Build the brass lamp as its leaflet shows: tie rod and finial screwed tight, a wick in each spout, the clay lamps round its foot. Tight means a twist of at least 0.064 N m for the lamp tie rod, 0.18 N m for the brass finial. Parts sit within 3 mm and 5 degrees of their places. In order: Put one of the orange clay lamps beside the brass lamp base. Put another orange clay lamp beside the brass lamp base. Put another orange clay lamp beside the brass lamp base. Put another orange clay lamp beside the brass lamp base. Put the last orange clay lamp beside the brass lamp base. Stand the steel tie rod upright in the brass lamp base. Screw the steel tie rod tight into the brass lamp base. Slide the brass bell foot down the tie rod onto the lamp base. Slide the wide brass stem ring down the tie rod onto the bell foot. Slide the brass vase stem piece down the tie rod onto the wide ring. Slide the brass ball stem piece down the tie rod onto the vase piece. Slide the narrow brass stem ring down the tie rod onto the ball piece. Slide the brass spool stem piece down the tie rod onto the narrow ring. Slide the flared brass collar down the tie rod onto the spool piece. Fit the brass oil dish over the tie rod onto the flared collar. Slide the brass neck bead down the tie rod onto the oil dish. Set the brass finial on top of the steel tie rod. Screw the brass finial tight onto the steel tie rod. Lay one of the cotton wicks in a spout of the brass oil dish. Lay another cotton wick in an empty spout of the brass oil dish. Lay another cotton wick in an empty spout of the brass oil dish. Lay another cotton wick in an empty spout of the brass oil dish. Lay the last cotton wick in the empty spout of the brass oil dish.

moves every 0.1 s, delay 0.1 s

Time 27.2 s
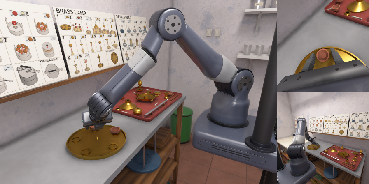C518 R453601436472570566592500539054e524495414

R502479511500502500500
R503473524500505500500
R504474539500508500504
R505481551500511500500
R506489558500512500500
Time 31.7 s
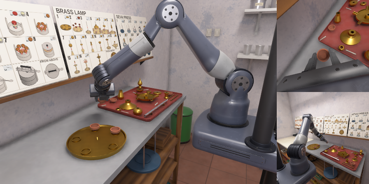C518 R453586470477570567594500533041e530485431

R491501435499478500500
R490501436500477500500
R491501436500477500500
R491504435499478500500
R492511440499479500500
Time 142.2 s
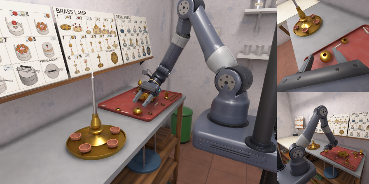C518 R501592478442564450435500576066e558477480

hold
hold
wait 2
R500499499
hold
R500499499
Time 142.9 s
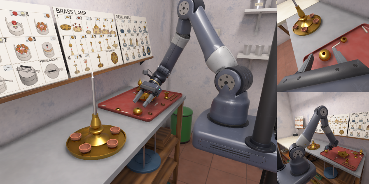C518 R501592478442564450435500576066e558478480

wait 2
R500501499
R497505497
R494510494
R494516494
R496519496
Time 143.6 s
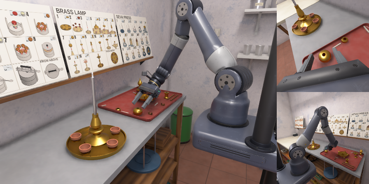C518 R499595476442564450435500576066e555480481

R498517499
R500513500
R501507500
hold
hold
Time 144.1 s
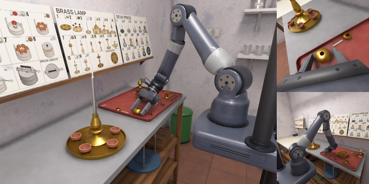C518 R498603476442564450435500576066e551485484

R501500499500500500460
R501500499500500500460
R500499500500500500460
R500499500500500500467
hold
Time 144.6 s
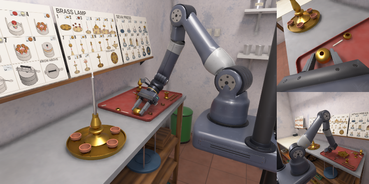C518 R498603476442564450435500576050e551485484

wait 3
R501492499
R500482498
R497468493
R494457486
R488453476
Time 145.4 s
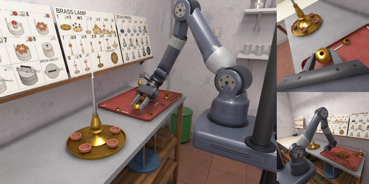C518 R497593474442564450435500576050e554479479

R484454469
R482456465
R482455465
R482454465
R482455465
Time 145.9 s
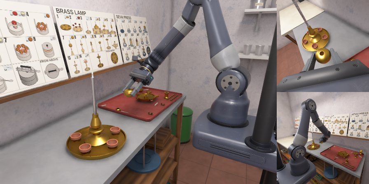C518 R486566454442565450435500576050e567463454

R481455465
R481454465
R482456466
R482455466
R483458468
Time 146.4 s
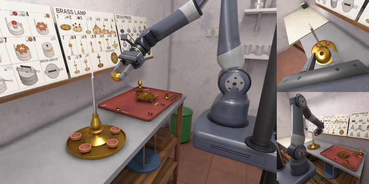C518 R476543435442565450435500576050e577459441

R484460470
R489472479
R494481488
R498490495
hold
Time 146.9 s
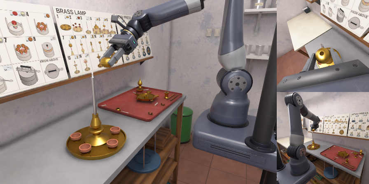C518 R470530425442564450435500576050e580458438

hold
R501499501
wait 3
R502499502
hold
hold
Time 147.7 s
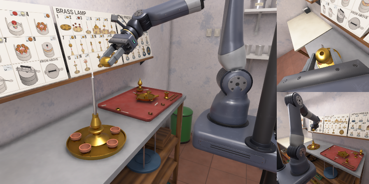C518 R470530425442564450435500576050e580458438

hold
R496499495
R489499489
R481499481
R476500477
R480504481
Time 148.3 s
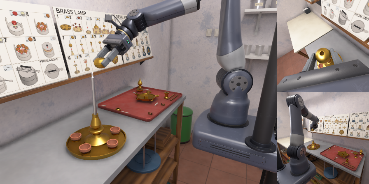C518 R463530419442565450435500576050e576459438

R488508488
R495513495
R499519499
R501529500
R502540501499500500500
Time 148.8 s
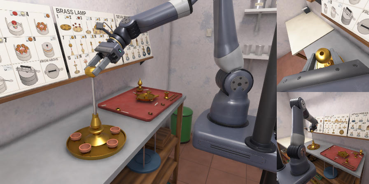C518 R458539414442564450435499576050e568461437

R501546501
R501549501
R501549501
R501546501
R501533501
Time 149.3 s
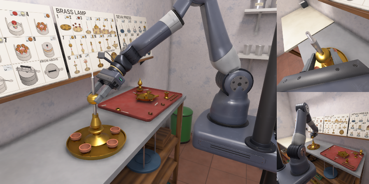C518 R458568414442564450435500576050e551468439

R501520501
R501508501
R501502500
hold
hold
hold
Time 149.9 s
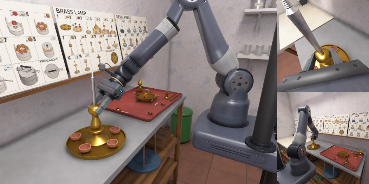C518 R458574414442564450435500576050e547471439

hold
R501498500
R501497500
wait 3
R501499500500500500515
R501499500500500500514
hold
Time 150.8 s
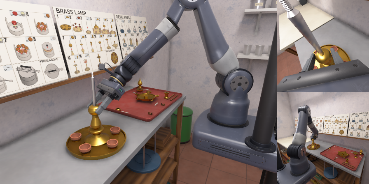C518 R458573414442564450435500576057e547470439

hold
R504497503
R508491507
R515485516
R522482529
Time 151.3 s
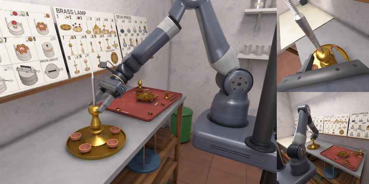C518 R460571416442564450435500576064e549469439

R526487542501501499489
R526498552502502498500
R523507557502502498500
R523511560502502498500
R522513560502503498500
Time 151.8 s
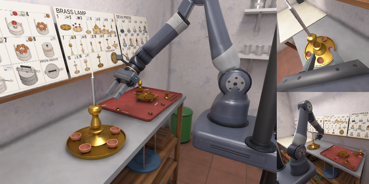C518 R473568441442567453437500577053e559465448

R522513561502503497500
R522512560502502497500
R523512561502502497500
R522512560502503498500
R521513560503503498500
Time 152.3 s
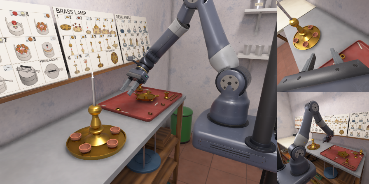C518 R487576477443571458441500580053e561469466

R522512561503503497500
R522512560502502497500
R522512560502502497500
R522512560502503498500
R522511560502503498500
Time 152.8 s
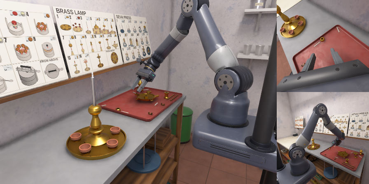C518 R497582506445574462444500583053e563475479

R522512560502502497500
R522512559502502497500
R522511559502503498500
R522511559502503498500
R522511559502503497500
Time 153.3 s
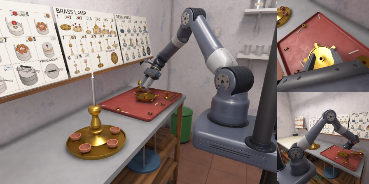C518 R509588540446578467448500585053e567487497

R521511556502503497500
R521511555502503498500
R517509545502502499500
R511505530501501499500
R506502516501501499500
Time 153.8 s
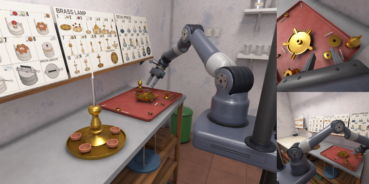C518 R520594568448580471451500587053e572505512

hold
hold
R500499499
hold
R498502498
R494507496
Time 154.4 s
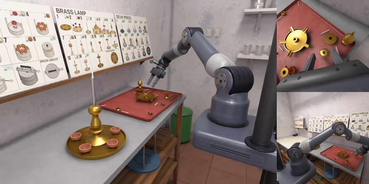C518 R520595570448581472452500588053e572509514

R492513495
R493517496
R496517498
R499515499
R500510499
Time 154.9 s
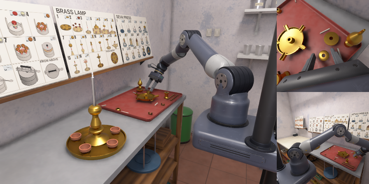C518 R518603569449581472452500588053e570512515

hold
hold
R501499499500500500460
R501500499500500500460
R501500499500500500460
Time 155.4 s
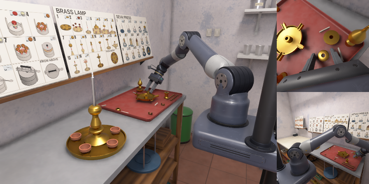C518 R518605569448581472452500588046e570514516

R500499499500500500467
hold
hold
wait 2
R501491499
R500482496
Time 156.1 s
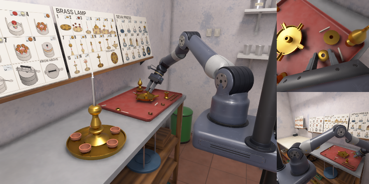C518 R517604569449581472452500588036e570513516

R496471487
R491464475
R487467462500499500500
R484474452
R481476447500499500500
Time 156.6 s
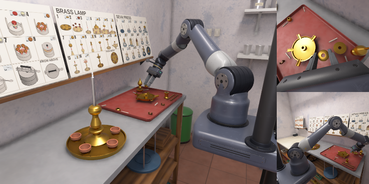C518 R512588554449581472451500587036e568494504

R481476446
R481476446499499500500
R482476448
R482477448500499500500
R482477448500499500500
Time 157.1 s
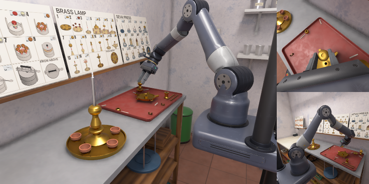C518 R502577527449581471451500587036e566479488

R482477447
R482477448499499501500
R481476446499498501500
R481476447
R482477447500499500500
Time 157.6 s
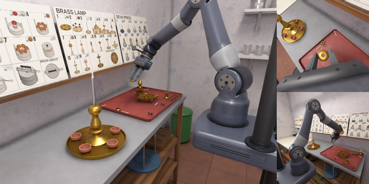C518 R490563495450581470449500586036e568466464

R482477448
R482476447
R482477449499499500500
R482477449
R481476448500499501500
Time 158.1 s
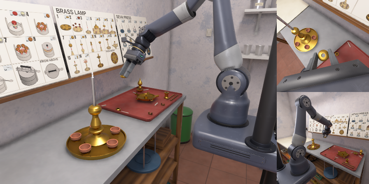C518 R480551467450581470448500585036e573460448

R482476449500499501500
R482476448
R482477448499499500500
R481477448
R483478452499499501500
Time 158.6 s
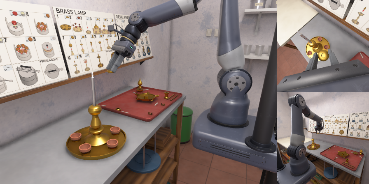C518 R470540441451581469447500585036e575459441

R485480457
R489484467
R493490480
R497495491
R500498498
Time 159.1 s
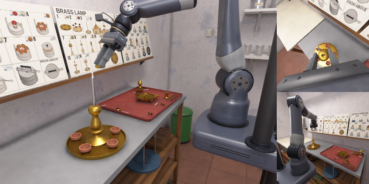C518 R463532423450581468446500584036e574459437

hold
hold
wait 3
R501500502
hold
R501499501
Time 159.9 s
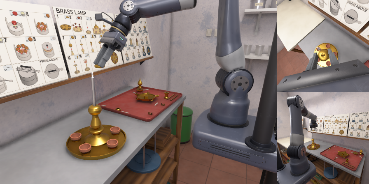C518 R463532423450581468446500584036e574459436

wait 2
R496499493
R492500485
R489505480
R489508481
R494514488
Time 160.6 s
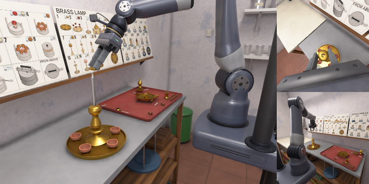C518 R459534416450581468446500584036e571460435

R499520497
R501532501
R500543501
R500549500
R501550500
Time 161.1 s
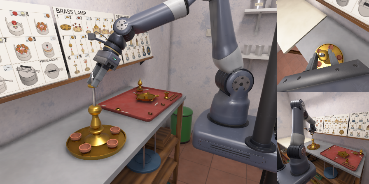C518 R458551414450581468446500584036e564462434

R501539501
R501526501
R501511501
hold
hold
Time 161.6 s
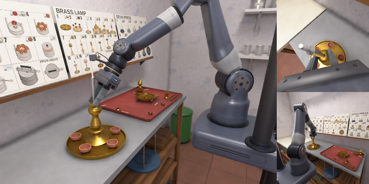C518 R458566414450581468446500584035e555466434

R501500501500500500516
hold
hold
R501499500
hold
hold
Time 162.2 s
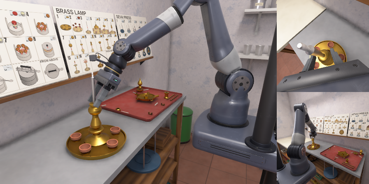C518 R458567414450581468446500584051e554466434

R504496502
R509490505
R517485515
R526482527
R533488538500499500497
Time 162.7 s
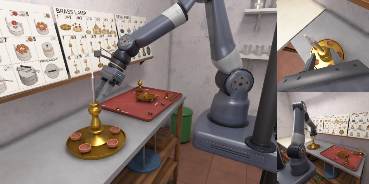C518 R465561421450581468446500584051e563463436

R535501546500499500507
R535510551
R536513554
R535513553
R536514554501499499500
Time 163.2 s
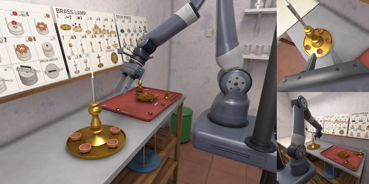C518 R484565448450580467445500584048e572460444

R535514552
R535514552
R536514554
R536514553
R536514553
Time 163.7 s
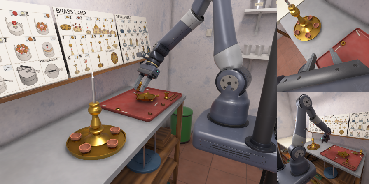C518 R504572476451580467445500583048e574462456

R535513553
R536514555501499499500
R536514554
R535514553
R536514554
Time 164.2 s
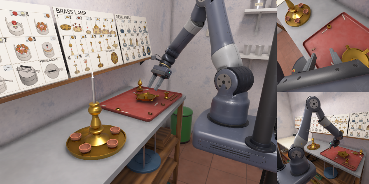C518 R521578502451581467444500583048e575466470

R536513554
R536513553
R534513551500499499500
R533513549
R528511541
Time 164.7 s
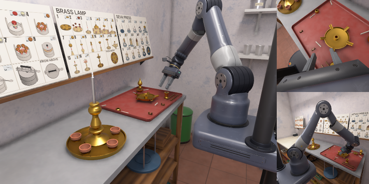C518 R540585530452581466443501582048e581476490

R520507528501500500500
R511504515
R503501505
R500500501
hold
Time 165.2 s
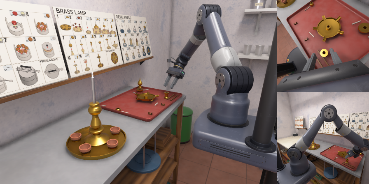C518 R547588541451581466443500582048e585483499

hold
hold
hold
R499499498
hold
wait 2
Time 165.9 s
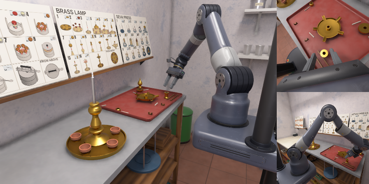C518 R547588541452581467443500582048e585483498

R498506497
R495512496
R495516496
R497517498
R499516499
R500513499
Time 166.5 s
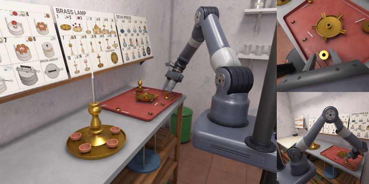C518 R545596539452581466443500582048e583487502

R500507499
hold
hold
R501499500500500500460
R501499500500500500460
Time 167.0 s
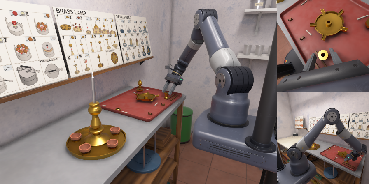C518 R545598539452581466443500582048e583488503

R500499499500500500460
R500499499500500500464
hold
hold
hold
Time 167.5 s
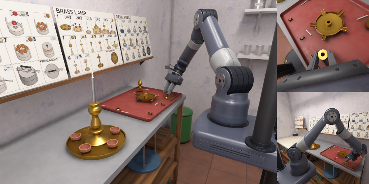C518 R545598539452581466443500582029e583488503

hold
R500492499
R498482497
R493471488
R487464478500499500500
R479466466
R472471457500498500500
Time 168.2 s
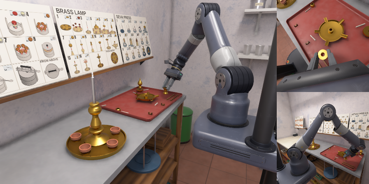C518 R541585533452581466443500582029e582477491

R469474453
R470474454499499501500
R470474453499499501500
R470475454
R470475453500499500500
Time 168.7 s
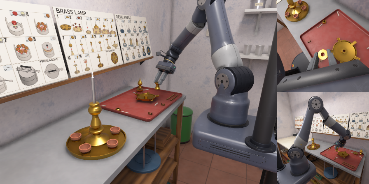C518 R526573510453581465441500581029e578467474

R470475454500498500500
R469474454
R470474454499499501500
R470474454499499501500
R470474454499498501500
